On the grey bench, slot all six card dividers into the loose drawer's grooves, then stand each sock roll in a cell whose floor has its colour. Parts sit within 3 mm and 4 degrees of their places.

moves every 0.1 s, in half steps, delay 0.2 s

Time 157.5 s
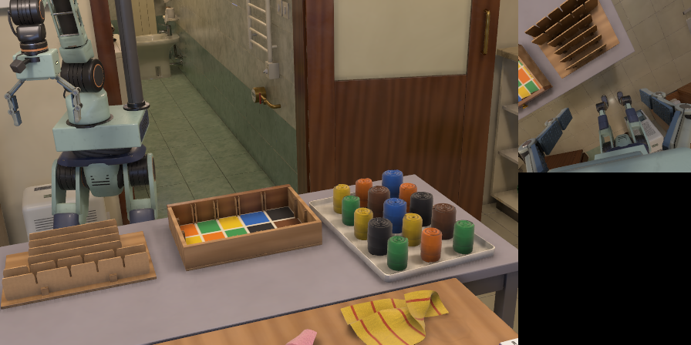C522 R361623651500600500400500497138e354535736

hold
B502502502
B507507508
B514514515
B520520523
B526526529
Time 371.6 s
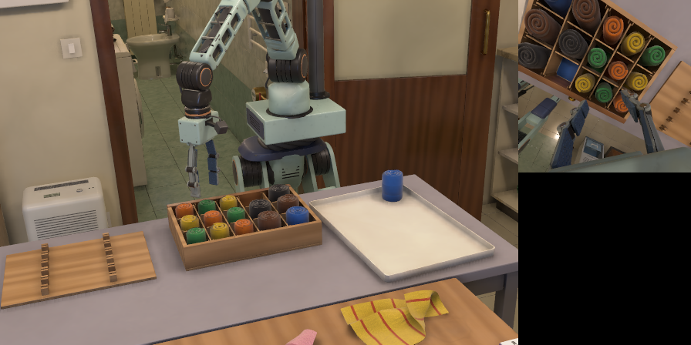C522 R461664638500600499452500412074e498552702

R607500526
R604500525
R604500525
R604500525
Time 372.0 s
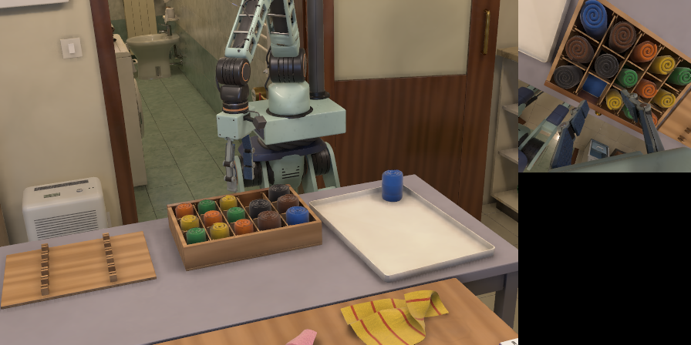C522 R481664643500600500452500412074e508544709

R604500525
R606500527
R607500526
R604500525
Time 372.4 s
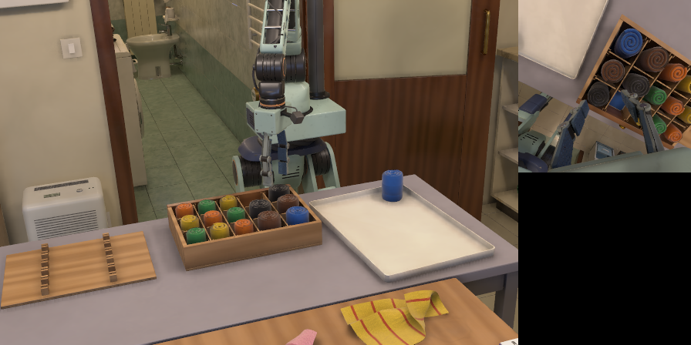C522 R504665649500600500452500412074e516540716

R606500527
R606500527
R603498524
R606500524
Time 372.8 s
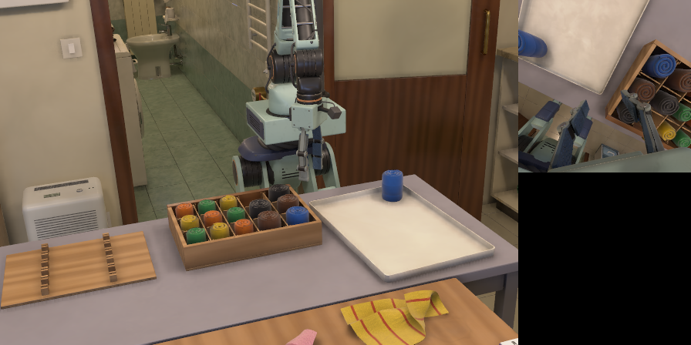C522 R527665654500600500452500412074e523538721

R606500527502500499500
R606500527
R607500526
R606500524
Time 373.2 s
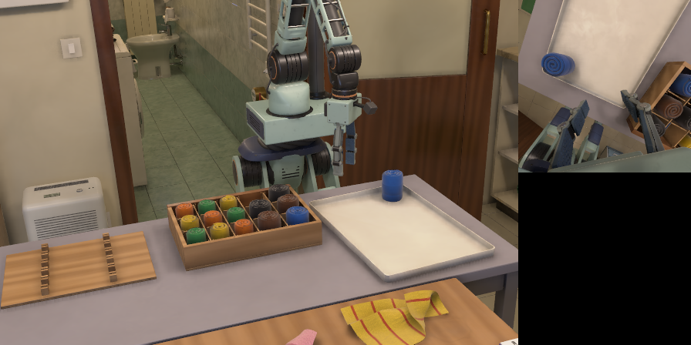C522 R549664660500600500452500412074e530538723

R599502524
R589506523
R570508519
R545512511
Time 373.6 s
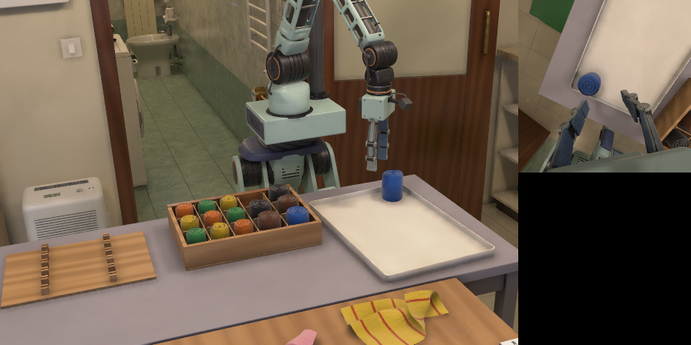C522 R574665666500600500452500412074e538539723

R524514504
R510512501
R503510501
R498506501
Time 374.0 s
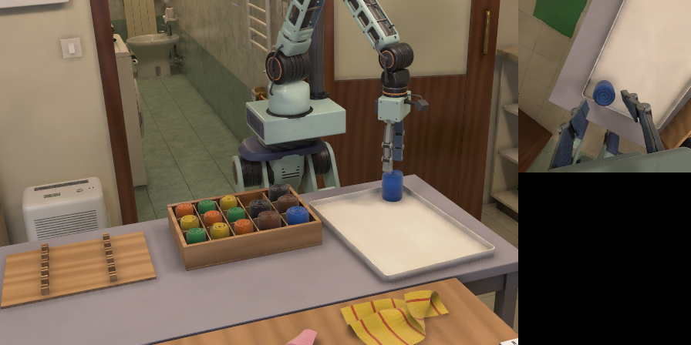C522 R583667668500600500452500412074e543541721

hold
R500500500
hold
hold
R500512500e511504498
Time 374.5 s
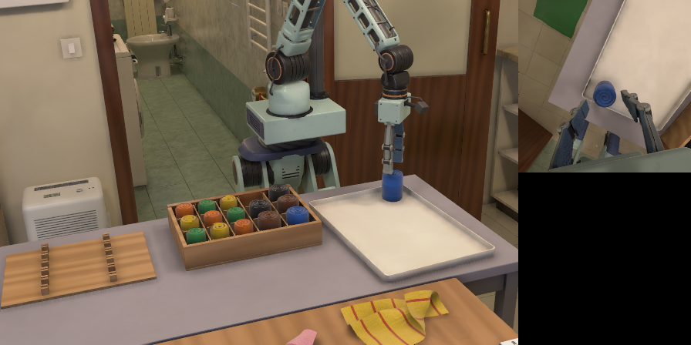C522 R583668668500600500452501412074e543542721

R499524498
R500528500
R500524500
R500518500
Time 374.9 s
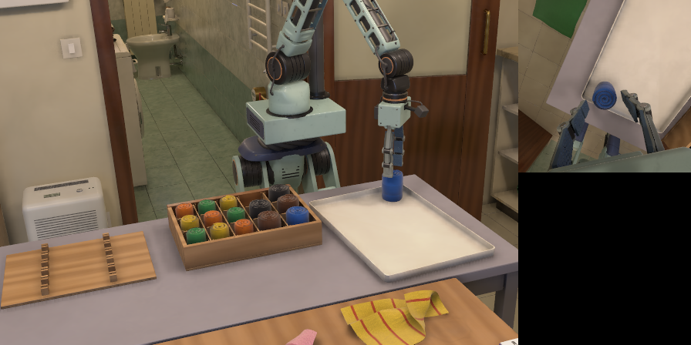C522 R583672668500600501452501412074e545543720

R500512500498500501500
R498506501
R500504500
R500502500
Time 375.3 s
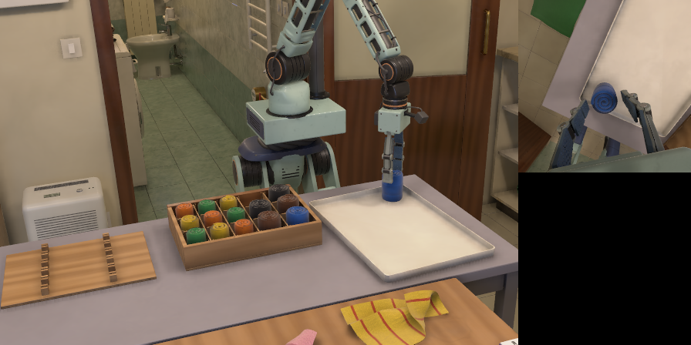C522 R583675668500600500452500412074e546544718

hold
R500500500500500500478
R500500500
hold
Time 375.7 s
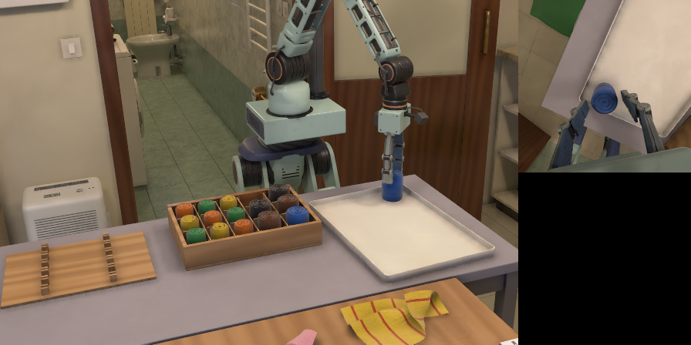C522 R583676668500600500452500412074e546544718

hold
hold
hold
R500496500
R500484500
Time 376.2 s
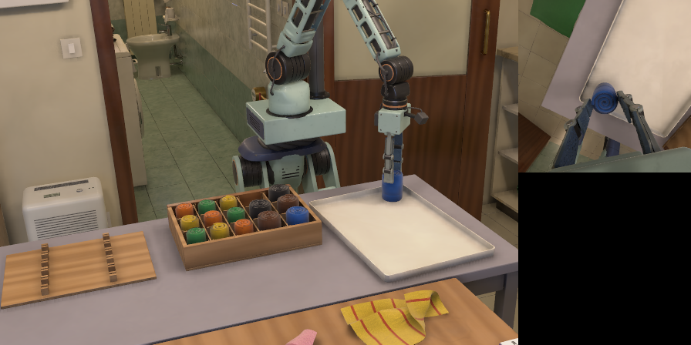C522 R583676668500600500452500412057e546544718

R500468500
R500442500
R497418499
R488412496
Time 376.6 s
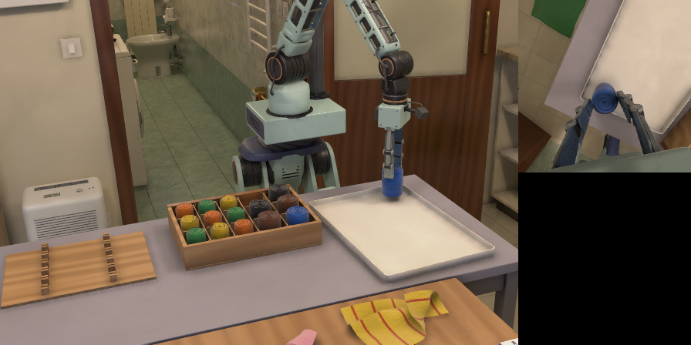C522 R583671668500600500452500412057e545543720

R471418492
R444442486
R419464481
R400486479
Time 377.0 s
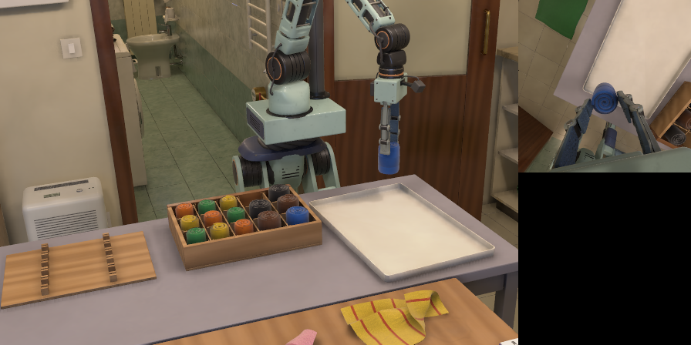C522 R579653667500600499452499412057e538538728

R395496477
R393500474
R396500475
R392500477
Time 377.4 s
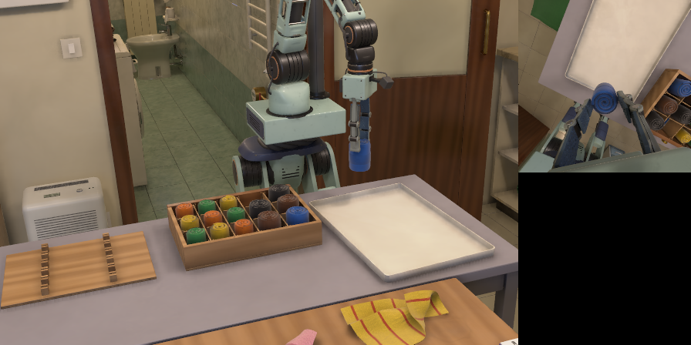C522 R560650663500600500452500412057e530535732

R392500477
R392500477
R394500476
R394500476
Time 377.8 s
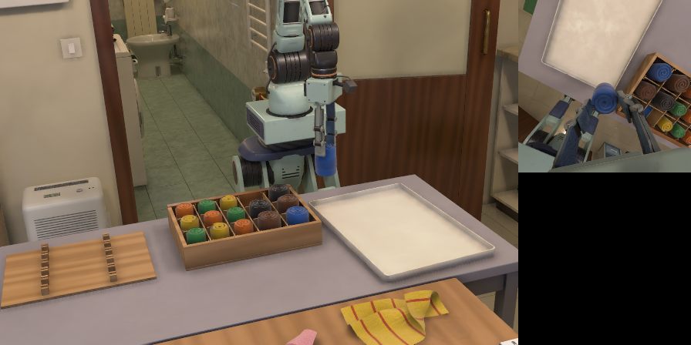C522 R534650657501600500452500412057e525534731

R392500477
R394500476
R395500477
R402502478
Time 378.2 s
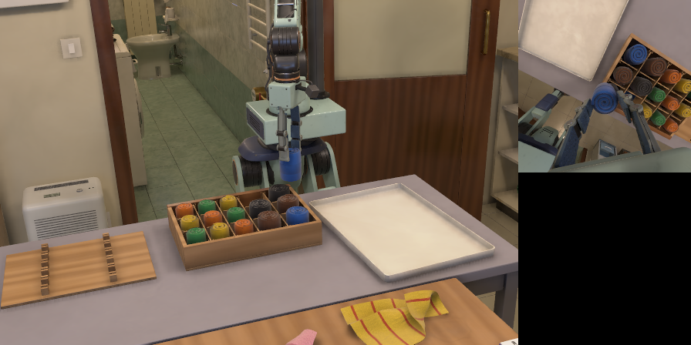C522 R511650652501600500452500412057e520535728

R416506480
R444508486
R467510493
R484510498
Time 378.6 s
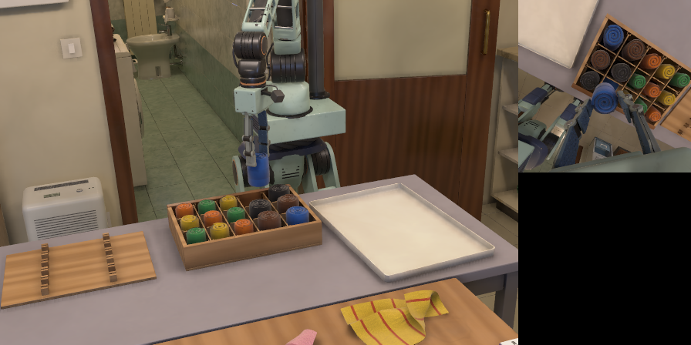C522 R491651648501600500452500412057e515538721

R496512500
R500508500
hold
R500500500
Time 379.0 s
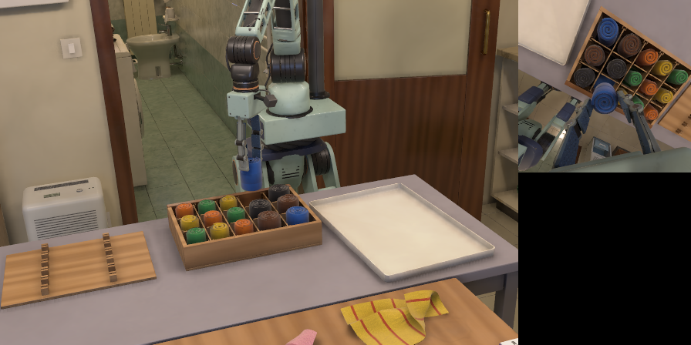C522 R488653647500600500452500412057e514539718

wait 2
R500514500
R500530500e505508482
R500552500
R502564499
